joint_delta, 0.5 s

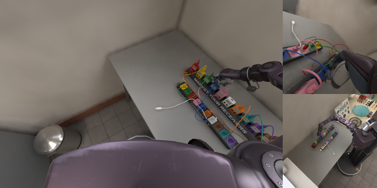R joints 68 76 -95 72 137 -46 -80, 450 -424 906, 2 1 -100, 67 75 2, 3, tips 15 28 91, 15 51 91, 5 36 62, -8 34 55, -18 33 50. Torso joints 732. Base. Head 0 63. Camera 114 -4 1433, 45 0 -89, 0 -100 0

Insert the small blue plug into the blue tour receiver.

R453512527505594530436506t500496500i500504500m500500500r500500500l500500500 B500500500 E501500
